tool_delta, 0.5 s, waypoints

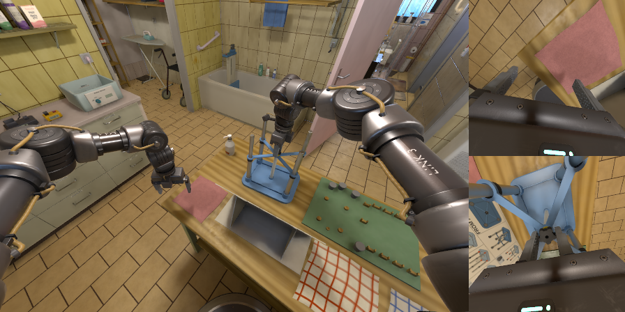R 189 523 555, 0 100 1, 54 -1 84, 33. L -251 621 419, 0 100 0, 100 0 5, 110. Base. Camera 728, 0 71 71, 100 0 0

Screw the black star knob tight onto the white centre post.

R499500506500499540492 L500500500 B500500500
